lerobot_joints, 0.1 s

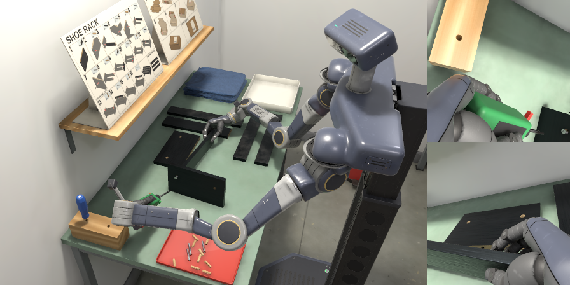R joints 18 33 31 53 50 -84 -29, 567 -278 47, 7 84 -54, 100 -6 4, 9, tips 17 36 124, 25 60 125, 3 60 124, -13 60 121, -27 60 109. L joints 39 66 -61 36 93 -82 39, 613 245 136, -26 -88 -39, -65 -14 74, 33, tips 27 -23 123, 21 -74 126, 4 -68 125, -13 -60 121, -28 -67 109. Torso joints 608. Base. Camera 131 1002 1093, 24 -75 -62, -95 -31 0
{"right_j1.pos": 18.4, "right_j2.pos": 32.5, "right_j3.pos": 30.7, "right_j4.pos": 52.7, "right_j5.pos": 50.3, "right_j6.pos": -83.6, "right_j7.pos": -29.3, "right_grip.pos": 10, "right_thumb_x.pos": 17.5, "right_thumb_y.pos": 36.2, "right_thumb_z.pos": 124.0, "right_index_x.pos": 25.0, "right_index_y.pos": 60.3, "right_index_z.pos": 124.7, "right_middle_x.pos": 3.3, "right_middle_y.pos": 60.3, "right_middle_z.pos": 124.2, "right_ring_x.pos": -12.7, "right_ring_y.pos": 60.4, "right_ring_z.pos": 120.8, "right_little_x.pos": -26.6, "right_little_y.pos": 59.9, "right_little_z.pos": 109.0, "left_j1.pos": 38.6, "left_j2.pos": 66.5, "left_j3.pos": -60.6, "left_j4.pos": 36.2, "left_j5.pos": 93.3, "left_j6.pos": -81.6, "left_j7.pos": 38.5, "left_grip.pos": 35, "left_thumb_x.pos": 27.3, "left_thumb_y.pos": -22.5, "left_thumb_z.pos": 123.4, "left_index_x.pos": 20.6, "left_index_y.pos": -73.5, "left_index_z.pos": 125.8, "left_middle_x.pos": 3.9, "left_middle_y.pos": -68.2, "left_middle_z.pos": 125.0, "left_ring_x.pos": -12.6, "left_ring_y.pos": -59.7, "left_ring_z.pos": 120.7, "left_little_x.pos": -27.9, "left_little_y.pos": -66.7, "left_little_z.pos": 109.4, "t1.pos": 608.0, "forward.pos": 0.0, "left.pos": 0.0, "turn_left.pos": 0.0}

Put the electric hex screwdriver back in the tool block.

{"right_j1.pos": 18.0, "right_j2.pos": 32.1, "right_j3.pos": 30.6, "right_j4.pos": 51.6, "right_j5.pos": 49.4, "right_j6.pos": -82.9, "right_j7.pos": -29.0, "right_grip.pos": 0, "right_thumb_x.pos": 23.0, "right_thumb_y.pos": 84.2, "right_thumb_z.pos": 92.1, "right_index_x.pos": 19.5, "right_index_y.pos": 36.6, "right_index_z.pos": 113.8, "right_middle_x.pos": 4.5, "right_middle_y.pos": 46.5, "right_middle_z.pos": 118.0, "right_ring_x.pos": -12.1, "right_ring_y.pos": 54.6, "right_ring_z.pos": 119.0, "right_little_x.pos": -27.0, "right_little_y.pos": 57.8, "right_little_z.pos": 108.6, "left_j1.pos": 38.5, "left_j2.pos": 69.2, "left_j3.pos": -61.4, "left_j4.pos": 37.7, "left_j5.pos": 90.8, "left_j6.pos": -81.0, "left_j7.pos": 34.6, "left_grip.pos": 19, "left_thumb_x.pos": 27.4, "left_thumb_y.pos": -69.0, "left_thumb_z.pos": 100.5, "left_index_x.pos": 20.1, "left_index_y.pos": -40.3, "left_index_z.pos": 114.5, "left_middle_x.pos": 4.7, "left_middle_y.pos": -53.7, "left_middle_z.pos": 119.0, "left_ring_x.pos": -12.6, "left_ring_y.pos": -64.0, "left_ring_z.pos": 121.7, "left_little_x.pos": -27.9, "left_little_y.pos": -66.6, "left_little_z.pos": 109.3, "t1.pos": 607.3, "forward.pos": 0.0, "left.pos": -0.1, "turn_left.pos": 0.0}
